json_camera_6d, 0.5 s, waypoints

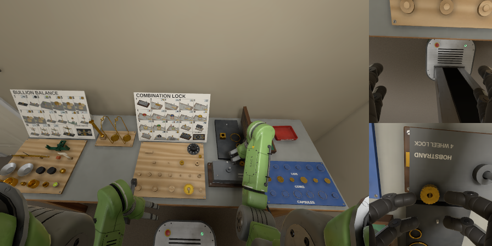R 288 190 775, 0 61 79, -100 5 -4, 33, tips 18 -25 130, 18 24 131, -18 24 131, -18 -23 130. L -183 353 602, 0 61 79, 100 2 -1, 126, tips 18 74 147, 18 -74 147, -18 -74 147, -18 74 147. Base. Camera 813, 0 -61 -79
{"right": {"position": [0.288, 0.190, 0.775], "rotation": [0.068, 0.789, -0.610, -0.998, 0.055, -0.041], "gripper": 0.033, "thumb": [0.018, -0.025, 0.130], "index": [0.018, 0.024, 0.131], "middle": [-0.018, 0.024, 0.131], "ring": [-0.018, -0.023, 0.130]}, "left": {"position": [-0.183, 0.353, 0.602], "rotation": [0.025, -0.792, 0.610, 1.000, 0.020, -0.015], "gripper": 0.126, "thumb": [0.018, 0.074, 0.147], "index": [0.018, -0.074, 0.147], "middle": [-0.018, -0.074, 0.147], "ring": [-0.018, 0.074, 0.147]}, "base": [0.000, 0.000, 0.000]}

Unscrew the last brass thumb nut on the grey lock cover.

{"right": {"position": [0.305, 0.202, 0.773], "rotation": [-0.898, 0.349, -0.268, -0.440, -0.712, 0.547], "gripper": 0.033, "thumb": [0.018, -0.025, 0.131], "index": [0.018, 0.024, 0.131], "middle": [-0.018, 0.024, 0.131], "ring": [-0.018, -0.024, 0.130]}, "left": {"position": [-0.183, 0.353, 0.602], "rotation": [0.025, -0.792, 0.611, 1.000, 0.019, -0.015], "gripper": 0.126, "thumb": [0.018, 0.074, 0.147], "index": [0.018, -0.074, 0.147], "middle": [-0.018, -0.074, 0.147], "ring": [-0.018, 0.074, 0.147]}, "base": [0.000, 0.000, 0.000]}
